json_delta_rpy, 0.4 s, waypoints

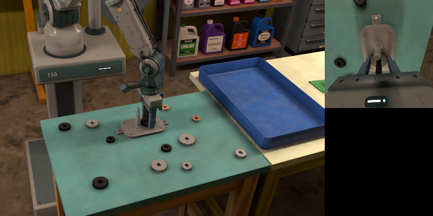R 470 216 830, 0 0 -100, -100 -8 0, 48. Base. Camera 1510 -170 1676, -75 31 -58, 34 94 7

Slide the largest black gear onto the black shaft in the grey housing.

{"arm": {"position": {"x": -1.2, "y": -0.5, "z": -1.1}, "rotation": {"roll": -0.1, "pitch": 0.0, "yaw": 0.0}, "grip": 0.57}, "base": {"forward": -1.0, "left": 0.0, "turn_left": 0.0}}
